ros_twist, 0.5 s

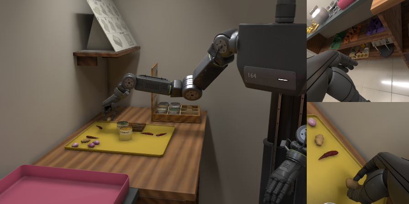R 340 -676 77, 0 0 -100, 74 -67 0, 9, tips 13 24 104, 13 54 106, 6 37 55, -8 34 50, -18 34 45. L 268 149 3, 0 1 -100, -98 18 0, 81, tips 13 10 103, 18 -89 104, 3 -90 105, -11 -90 102, -24 -88 86. Base. Camera 1141 583 521, -63 -74 -24, -76 65 0

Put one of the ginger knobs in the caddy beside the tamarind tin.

right_twist: {linear: {x: -0.225, y: 0.061, z: 0.021}, angular: {x: 0.00, y: 0.00, z: -0.19}}
right_gripper: {position: 0.000}
right_thumb: {thumb_x: 0.000, thumb_y: 0.000, thumb_z: 0.000}
right_index: {index_x: 0.000, index_y: 0.000, index_z: 0.000}
right_middle: {middle_x: 0.000, middle_y: 0.000, middle_z: 0.000}
right_ring: {ring_x: 0.000, ring_y: 0.002, ring_z: -0.002}
right_little: {little_x: 0.000, little_y: 0.000, little_z: 0.000}
left_twist: {linear: {x: -0.001, y: 0.000, z: 0.000}, angular: {x: 0.00, y: 0.00, z: 0.00}}
left_gripper: {position: 0.081}
left_thumb: {thumb_x: 0.000, thumb_y: 0.000, thumb_z: 0.000}
left_index: {index_x: 0.000, index_y: 0.000, index_z: 0.000}
left_middle: {middle_x: 0.000, middle_y: 0.000, middle_z: 0.000}
left_ring: {ring_x: 0.000, ring_y: 0.000, ring_z: 0.000}
left_little: {little_x: 0.000, little_y: 0.000, little_z: 0.000}
cmd_vel: {linear: {x: 0.000, y: 0.000}, angular: {z: 0.000}}
